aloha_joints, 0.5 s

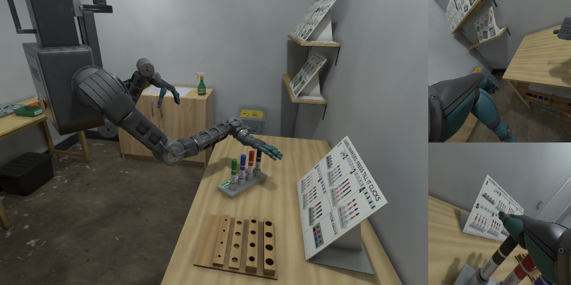R joints 31 5 -3 67 -59 -93 81, 603 -461 104, 0 -46 -89, 3 -89 46, 29, tips 55 104 74, 26 144 97, 4 153 102, -18 145 98. L joints 20 -7 -27 128 -16 -115 18, 454 70 271, 0 0 -100, -100 0 0, 96, tips 15 12 123, 21 -106 124, 4 -106 125, -13 -107 122. Torso joints 417. Camera -189 -1026 669, 59 67 -44, 76 -65 2
[0.347, -0.128, -0.472, 2.242, -0.271, -2.012, 0.308, 1.00, 0.015, 0.012, 0.123, 0.021, -0.106, 0.124, 0.004, -0.106, 0.125, -0.013, -0.107, 0.122, 0.546, 0.095, -0.046, 1.167, -1.023, -1.622, 1.421, 0.31, 0.055, 0.104, 0.074, 0.026, 0.144, 0.097, 0.004, 0.153, 0.102, -0.018, 0.145, 0.098, 0.417]

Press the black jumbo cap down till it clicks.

[0.345, -0.127, -0.472, 2.241, -0.271, -2.010, 0.309, 1.00, 0.015, 0.012, 0.123, 0.021, -0.106, 0.124, 0.004, -0.106, 0.125, -0.013, -0.107, 0.122, 0.504, 0.097, -0.086, 1.511, -1.057, -1.811, 1.179, 0.31, 0.056, 0.104, 0.074, 0.026, 0.144, 0.097, 0.004, 0.153, 0.102, -0.017, 0.145, 0.098, 0.418]
